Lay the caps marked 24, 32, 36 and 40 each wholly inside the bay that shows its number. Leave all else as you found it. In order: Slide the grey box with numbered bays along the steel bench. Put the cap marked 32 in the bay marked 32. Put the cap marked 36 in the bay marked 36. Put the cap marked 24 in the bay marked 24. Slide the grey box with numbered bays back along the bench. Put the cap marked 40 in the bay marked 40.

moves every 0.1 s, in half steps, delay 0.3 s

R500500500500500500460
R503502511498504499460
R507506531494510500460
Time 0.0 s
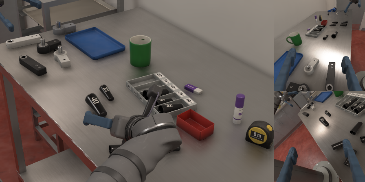C532 R487666478463548580590540517124e458639362 L407657623581537454443529423124e292651600

R513510562486518498500
R520516594478528497460
R525518618474536496460
R528520630472540496460
R531518635473542494460
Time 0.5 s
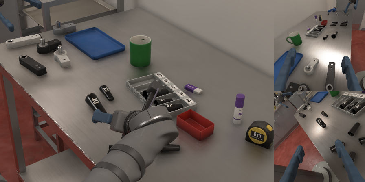C532 R488668487470554579591541507073e461642367 L407657623581537454443529423124e292650600

R531518635471544493483
R531518635471544493500
R531518635471544493500
R529518634471544493500
R529518634471544493500
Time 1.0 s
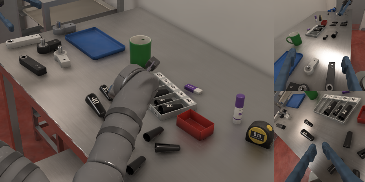C532 R494672514493570571589536473016e474647391 L407657623581537454443529423124e292650600

R527520631470544495500
R527520631470544495500
R527520631470542495500e508434688
R525522631468542495500e495408691
R527520627469542493500e477392696
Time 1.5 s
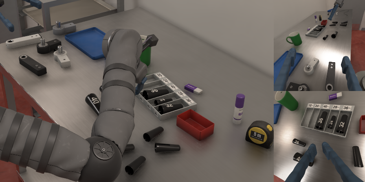C532 R501676542514583553577525441016e483643427 L407657623581537454443529423124e292650600

R528520623471542493500e448394701
R527522612473538492500e421420693
R523532597477532493500e401452677
R515542569485524495500e407478637
R507552538e436502581
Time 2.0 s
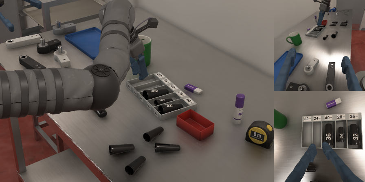C532 R506681569528592528556507418016e476624468 L407657623581537454443529423124e292650600

R504548514
R503534503
hold
hold
hold
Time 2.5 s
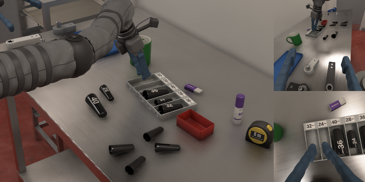C532 R508690578532593518548500412016e464623486 L407657623581537454443529423124e292650600

hold
R499518498
R497532495498500499500
R497542495
R499540498
R500534500
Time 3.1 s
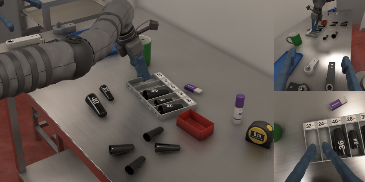C532 R508692578533593518548500412016e464625486 L407657623581537454443529423124e292651600

R500526500
R500518500
hold
hold
R500502500
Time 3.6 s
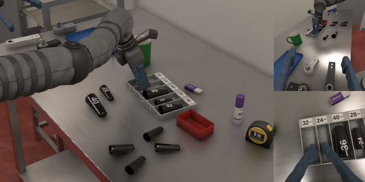C532 R508699577533593517548500412016e462628487 L407657623581537454443529423124e292651600

R500502500500500500484
hold
hold
hold
hold
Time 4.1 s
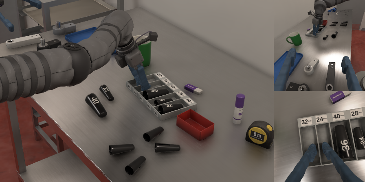C532 R508700577533593517548500412016e462629487 L407657623581537454443529423124e292651600

hold
hold
R500498500
hold
hold
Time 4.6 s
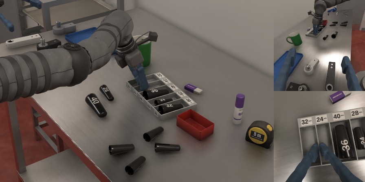C532 R508700577533593517548500412002e462629487 L407657623581537454443529423124e292651600

hold
R494500498500504500500
R487500496500506500500
R477500493500512500500
R469498491500514500500
R466498490500518500500e511486491
R464498487500518500500e511484493
R462500487500518500500
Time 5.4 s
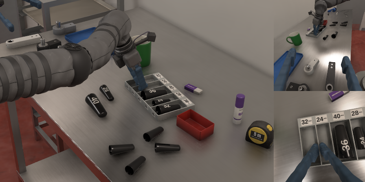C532 R506700576534593516544500410002e463628486 L407657623581537454443529423124e292651600

R462500487500518500500
R469500491500514500500
R478500491500512500510
R487500496
hold
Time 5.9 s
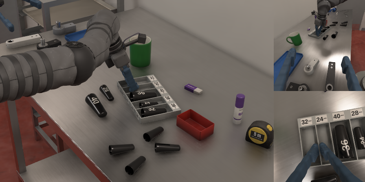C532 R498700574536593512532500405002e465626484 L407657623581537454443529423124e292651600

hold
hold
hold
R500478500
R501454498500500500540
R502432492500496500540
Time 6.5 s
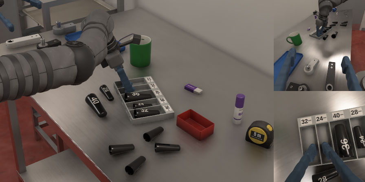C532 R496700573536593510528500404016e465626484 L407657623581537454443529423124e292651600

R505428485499490502540
R508442480501476504540
R509462476500466506540
R511482472500456506540
R512492468500454506530
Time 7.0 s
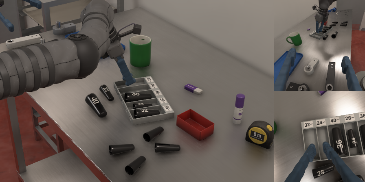C532 R496688571535593513533500406042e469619480 L407657623581537454443529423124e292651600

R512496466500452508500
R513496464502452509500
R513498464502452509500
R513498462502454507500
R513498462502454507500
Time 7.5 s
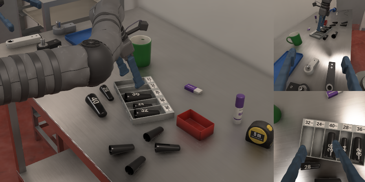C532 R499686565524594523562503421086e478618467 L407657623581537454443529423124e292651600

R513496462502454507500
R512498462500452508500
R512498462500452508500
R512498462500452508500
R513496462502452507500
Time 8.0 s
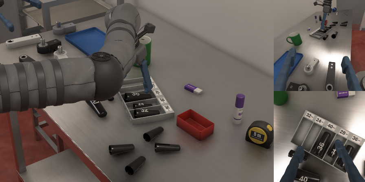C532 R501685557511595530584507447086e483619455 L407657623581537454443529423124e292651600

R513496462502452507500
R512498462502454507500
R512498462500454506500
R512498462500452506500
R511498464500452508500
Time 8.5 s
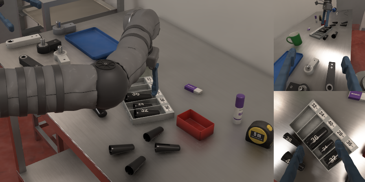C532 R504685549495595531597512479086e485619448 L407657623581537454443529423124e292651600

R511498464502452509500
R510500467502452509500
R509502471500454506500
R507514475501468504500
R506524479499482502500
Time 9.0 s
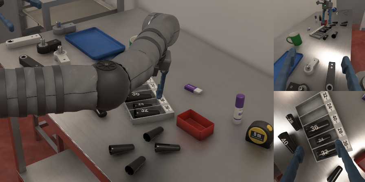C532 R506684541479594528598518513086e485618447 L407657623581537454443529423124e292651600

R505524485
hold
hold
R501502498
hold
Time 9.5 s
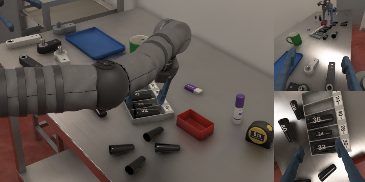C532 R507688537474593524594519527086e485619448 L407657623581537454443529423124e292651600

hold
R503516505
R505530510
R503536509
R503532505
R501524502
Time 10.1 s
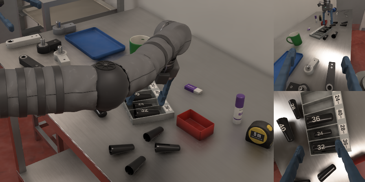C532 R508690538474593524594519527086e485620449 L407657623581537454443529423124e292651600

R499516502
hold
hold
R496502499
R492502498
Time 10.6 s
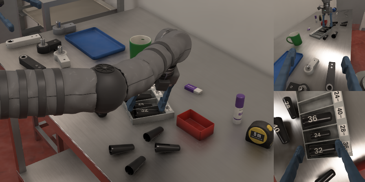C532 R508695538474593524594519527086e484623451 L407657623581537454443529423124e292651600

R490500497
R489500497
R489500497
R489502497
R490502497
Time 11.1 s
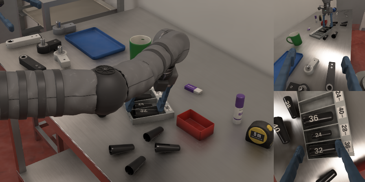C532 R507695538474593524594519527086e484623449 L407657623581537454443529423124e292651600

R494502498
hold
hold
hold
R506500500
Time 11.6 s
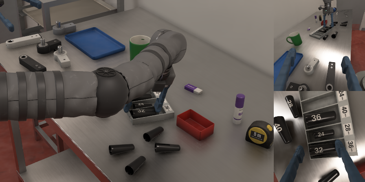C532 R505695538474593524594519527086e485623448 L407657623581537454443529423124e292651600

R513502500
R513504500
R508508500
R504512501
R502514501
R502512501
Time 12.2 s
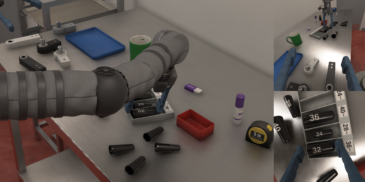C532 R507695537474593524594520527086e484623449 L407657623581537454443529423124e292651600

R500508500
hold
R500502500
hold
R500500500500500500485
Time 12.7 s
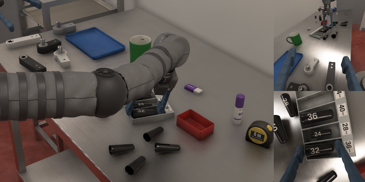C532 R507698538474593524594519527086e484625449 L407657623581537454443529423124e292651600

hold
hold
hold
hold
hold
R500482500
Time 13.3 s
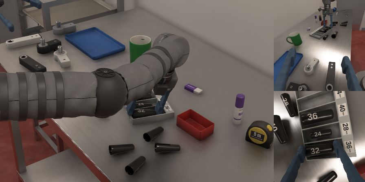C532 R507698538474593524594519527075e484625449 L407657623581537454443529423124e292651600

R499460502
R500434508
R496424522502500499500
R484438554507500498500
R476462587511498493500
R469486612513498491500
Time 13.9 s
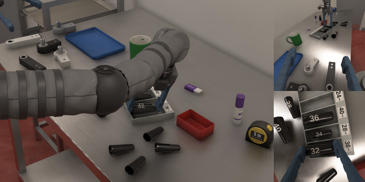C532 R507691538474593525594519527075e485620449 L407657623581537454443529423124e292651600

R468498622516500490500
R467504624517500491500
R467504624517500491500
R469508618516500490500
R473514605514502489500
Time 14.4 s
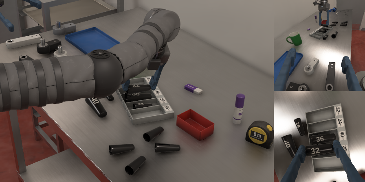C532 R502684558478592531595513529075e479619464 L407657623581537454443529423124e292650600

R482526574511502493500
R489536543
R496532520
hold
hold
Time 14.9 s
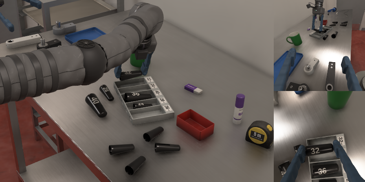C532 R496687579483590540595504530075e470623478 L407657623581537454443529423124e292650600

hold
R501500498
hold
hold
R500510500
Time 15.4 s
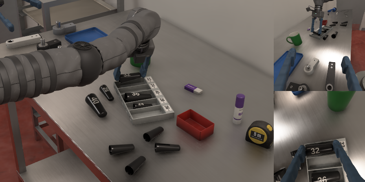C532 R496690580484590541595504530075e469624479 L407657623581537454443529423124e292651600

R502520501
R500526500
R502524501500502500500
R500516500
R500510500500500500510
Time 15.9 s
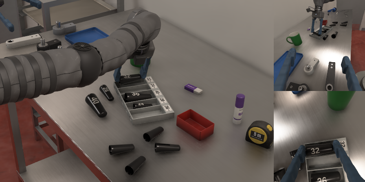C532 R496693580484590541595504530075e469625480 L407657623581537454443529423124e292651600

R500506500500500500506
hold
hold
hold
hold
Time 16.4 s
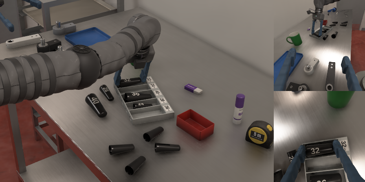C532 R496695580484590541596504529085e468627480 L407657623581537454443529423124e292651600

hold
hold
hold
hold
R500476500
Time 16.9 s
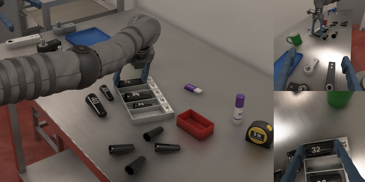C532 R496695580484590541596504529081e468627480 L407657623581537454443529423124e292651600

R502454494500500500509
R510438467493498504500
R518442434485496508500
R524460405475494513500
R527480389473492515500
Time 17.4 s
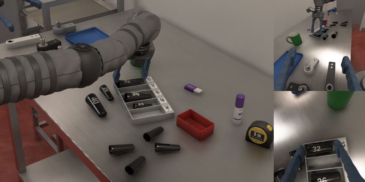C532 R496690579484590540596504529081e470623478 L407657623581537454443529423124e292651600

R521506408478494512500
R515522436485496508500
R506524466
hold
hold
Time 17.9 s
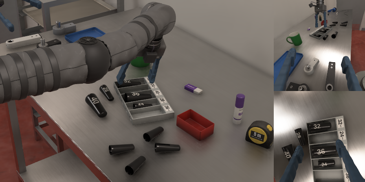C532 R501686561475593526594516531090e475618472 L407657623581537454443529423124e292651600

hold
hold
R501514502
R503526503
R501532502
R501530502
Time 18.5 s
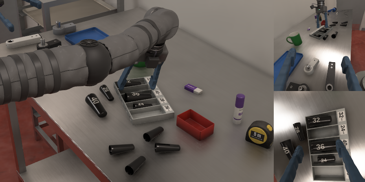C532 R501688559474594524593518531090e475619472 L407657623581537454443529423124e292651600

R499520502
R499514502
R500506500
hold
R496500499
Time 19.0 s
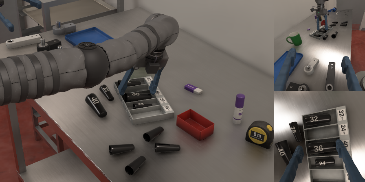C532 R502693559474594524593518531090e473622474 L407657623581537454443529423124e292651600

R492500498
R489500497
R487500496
R487500496
R487502496
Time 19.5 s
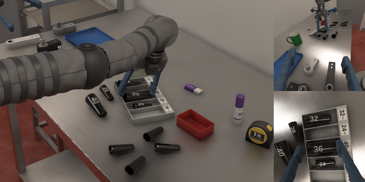C532 R501694559474594524593518531090e474622473 L407657623581537454443529423124e292651600

R490502497
hold
hold
hold
R507502504
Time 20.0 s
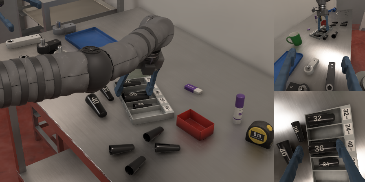C532 R498694558475594524593517531090e476622469 L407657623581537454443529423124e292651600

R515502507
R515504507
R507508504
R504510501
R506514502
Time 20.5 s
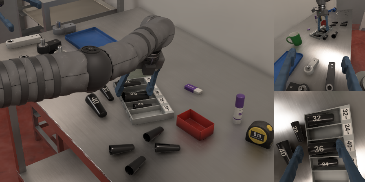C532 R500694559474594524593517531090e474623472 L407657623581537454443529423124e292651600

R504516501
R501516502
R500512500
hold
hold
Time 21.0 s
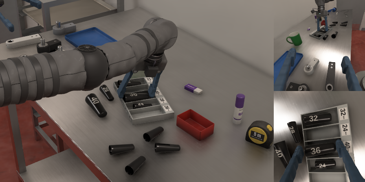C532 R501697559474594524593518531090e473624474 L407657623581537454443529423124e292651600

R502500501500500500489
hold
hold
hold
hold
